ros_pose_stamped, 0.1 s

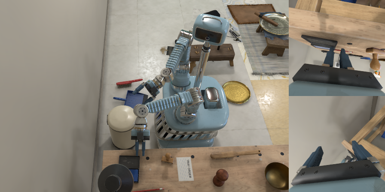R 395 270 922, 78 56 -30, -52 30 -80, 94. L 398 621 919, 5 80 -59, -100 6 0, 22. Camera 385 1202 2208, -1 -59 -80, -100 3 -1
right_pose: {position: {x: 0.3946, y: 0.2698, z: 0.9217}, orientation: {x: -0.583, y: 0.555, z: -0.111, w: 0.583}}
right_gripper: {position: 0.0940}
left_pose: {position: {x: 0.3984, y: 0.6205, z: 0.9193}, orientation: {x: -0.612, y: 0.649, z: 0.310, w: 0.328}}
left_gripper: {position: 0.0219}

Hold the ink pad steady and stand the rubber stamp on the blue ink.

right_pose: {position: {x: 0.3941, y: 0.2694, z: 0.9220}, orientation: {x: -0.583, y: 0.555, z: -0.111, w: 0.583}}
left_pose: {position: {x: 0.4027, y: 0.6355, z: 0.9082}, orientation: {x: -0.611, y: 0.649, z: 0.309, w: 0.331}}
